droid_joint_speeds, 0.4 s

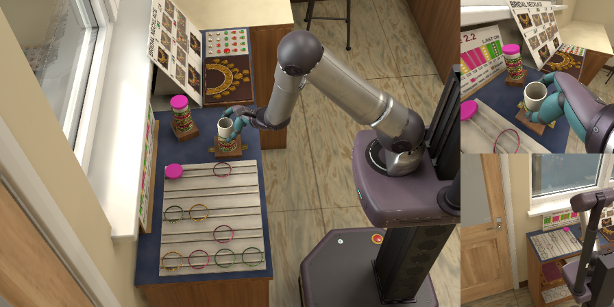R joints 10 48 -21 121 8 -36 63, 507 -253 95, 57 6 -82, 21 -97 7, 56, tips 15 11 124, 23 81 126, 7 84 126, -10 41 62, -21 39 56. Torso joints 766. Base. Camera 451 798 1297, 3 -62 -78, -100 3 -6

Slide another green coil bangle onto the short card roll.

[0.00, 0.02, 0.01, -0.01, 0.00, -0.01, 0.00, 0.34, 0.000, -0.018, 0.000, 0.000, 0.010, 0.000, 0.000, 0.016, 0.001, 0.000, 0.000, 0.000, 0.000, 0.000, 0.000, 0.000, 0.000, 0.000, 0.000]
